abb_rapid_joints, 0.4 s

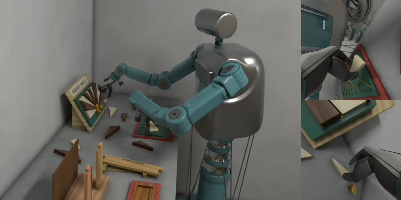R joints 45 25 7 62 11 -63 -19, 621 -516 810, -2 -28 -96, 100 -7 0, 21, tips 15 22 125, 15 71 125, 6 44 75. L joints 61 20 -69 90 101 -86 -124, 366 -8 830, 3 -50 -86, 100 7 0, 14, tips 15 -26 124, 15 -66 125, 7 -45 63. Torso joints 271. Base. Camera 604 1552 1529, -13 -93 -34, -99 11 7
T_ROB_R: MoveAbsJ [45.1,25.5,7.4,62.3,11.2,-62.9,-19.0], vmax, fine, tool0;
T_ROB_R: g_MoveTo 20.6;
T_ROB_R: Set_thumb [15.1,21.9,124.6];
T_ROB_R: Set_index [15.2,71.5,125.1];
T_ROB_R: Set_middle [6.3,43.5,74.7];
T_ROB_L: MoveAbsJ [61.4,20.2,-69.4,90.3,100.7,-86.4,-123.8], vmax, fine, tool0;
T_ROB_L: g_MoveTo 14.4;
T_ROB_L: Set_thumb [15.0,-25.8,124.3];
T_ROB_L: Set_index [15.0,-65.7,125.0];
T_ROB_L: Set_middle [6.5,-44.7,63.2];
Set_torso [270.9];
Set_base [0.0,0.0,0.0];

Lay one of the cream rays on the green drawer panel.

T_ROB_R: MoveAbsJ [45.0,25.5,7.5,62.4,11.3,-62.9,-19.1], vmax, fine, tool0;
T_ROB_R: g_MoveTo 20.4;
T_ROB_R: Set_thumb [15.0,22.0,124.6];
T_ROB_R: Set_index [15.0,71.3,125.6];
T_ROB_R: Set_middle [6.3,43.7,75.2];
T_ROB_L: MoveAbsJ [63.8,12.1,-74.0,83.9,101.3,-95.2,-134.8], vmax, fine, tool0;
T_ROB_L: g_MoveTo 0.1;
T_ROB_L: Set_thumb [16.3,-37.2,121.2];
T_ROB_L: Set_index [17.0,-55.9,122.2];
T_ROB_L: Set_middle [6.5,-44.7,63.1];
Set_base [-0.2,-0.1,0.0];
